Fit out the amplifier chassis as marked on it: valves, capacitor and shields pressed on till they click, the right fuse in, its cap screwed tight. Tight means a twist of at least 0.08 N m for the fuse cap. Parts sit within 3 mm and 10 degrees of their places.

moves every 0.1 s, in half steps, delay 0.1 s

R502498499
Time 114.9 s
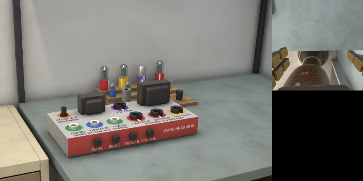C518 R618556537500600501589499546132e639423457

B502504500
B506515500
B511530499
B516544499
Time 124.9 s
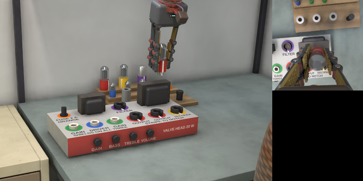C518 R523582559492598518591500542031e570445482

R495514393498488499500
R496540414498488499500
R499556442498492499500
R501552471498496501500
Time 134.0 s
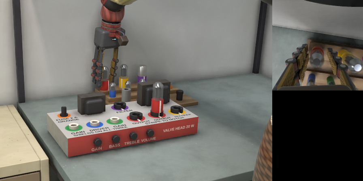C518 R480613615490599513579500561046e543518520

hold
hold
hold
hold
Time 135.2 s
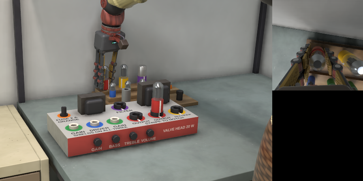C518 R480614615489598514579500562031e543517520

R508436486500506500500
R513424466500512500500
R521424445500516500500
R527436420500518500500
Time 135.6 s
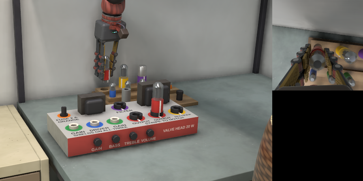C518 R481603613490598514581500558031e544505517

R532456401498520499500
R537476390498520499500
R540484387498522499500
R539484386498522499500
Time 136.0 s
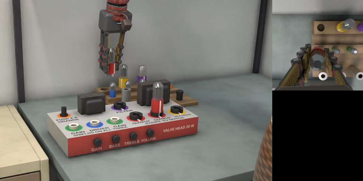C518 R486594594491598517588500547031e548479506

R539482386496522499500
R539482386497520497500
R539484386499520498500
R538486388498522499500
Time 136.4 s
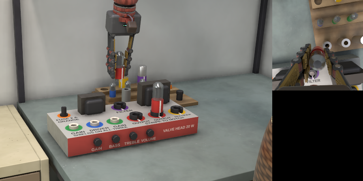C518 R493592572494598517594500534031e552462493

R538484388498522499500
R538484388498522499500
R539488386498520499500
R535508398498520499500
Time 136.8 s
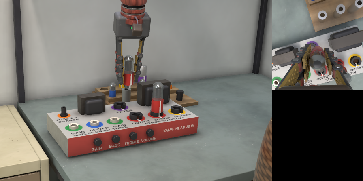C518 R500590549496598518598500519031e556451479

R530534417498520499500
R521552445496516499500
R509548473498508499500
R502530492
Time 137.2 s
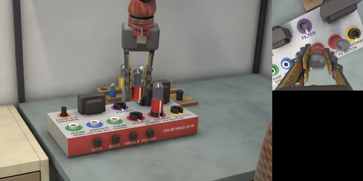C518 R506595532499598518600500506031e557448473

hold
R505498497
hold
hold
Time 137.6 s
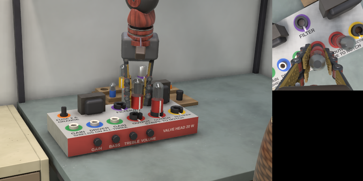C518 R506600531499598518600500505031e555450473

hold
hold
hold
R502496501
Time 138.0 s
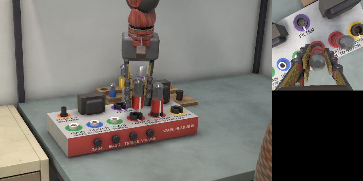C518 R506600531499598518600500505031e555450473

R501494502
hold
hold
hold
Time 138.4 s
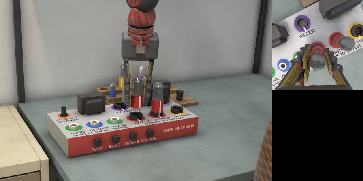C518 R506599532499598518600500505031e555450474

R502502499502502501500
R501508498
R501512498
R502510501
R504514501
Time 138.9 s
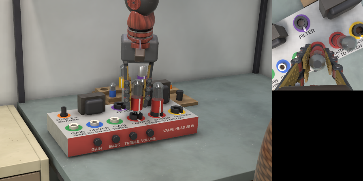C518 R506601531499598518600500505031e554451474

R504520499
R505526495
R506530493
R508532494
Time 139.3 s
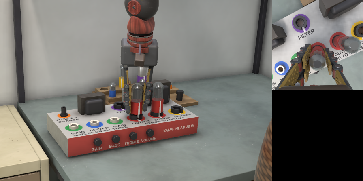C518 R506604532499598519600501505031e553453475

R508530494
hold
hold
R505516495
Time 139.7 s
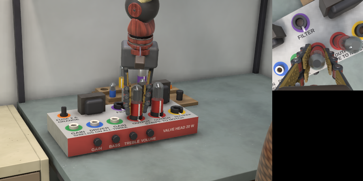C518 R506605532498598519600501505031e552454476

R503506497499500498511
R503502497
R503500497
hold
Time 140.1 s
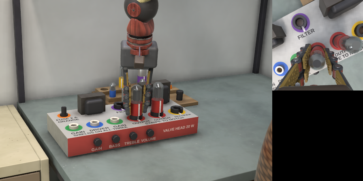C518 R506605532499598519600500505032e552454475

hold
hold
hold
hold
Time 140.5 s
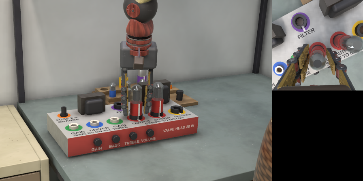C518 R505605531499598519600500505042e553454475

hold
hold
hold
R502470499
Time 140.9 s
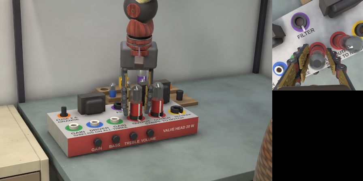C518 R506605531500598519600500505042e553454475

R502442501
R502410501
R504398501
R501394513
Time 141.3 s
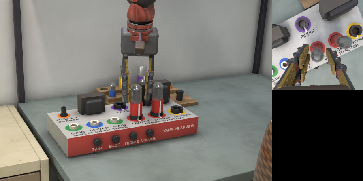C518 R506594531499598519600500505042e556448472

R498410531500498500504
R493450564498496499500
R489488594498492499500
R489512611498492499500
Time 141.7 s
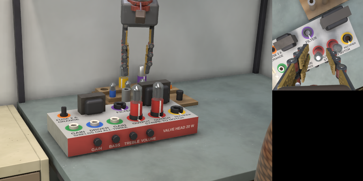C518 R505579540499598518600500507042e562442469

R491514613500492500500
R492510610501492502500
R493510606501492502500
R492510608502492501500
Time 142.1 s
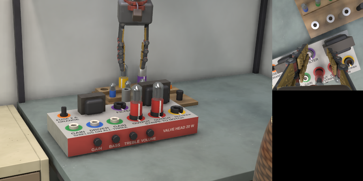C518 R502582562498599517599500512046e558451483

R490512609500492500500
R489512611500492500500
R490512609502490501500
R492512610502490501500
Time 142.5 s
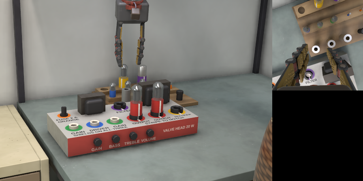C518 R500585585498599515598500518046e555463497

R492510610501492502500
R492512610501492502500
R490512607502492501500
R490512599502492501500
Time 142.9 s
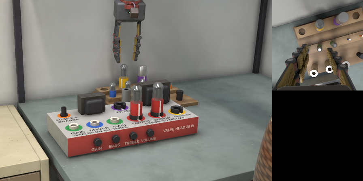C518 R498588607496599515597500524046e552480510

R491512587502494501500
R497516559502496501500
R500520531
R502514509
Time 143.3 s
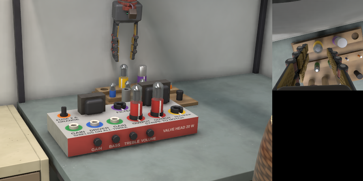C518 R496592623496599514596500527046e550503521

hold
R503496495501498502500
hold
R505498495
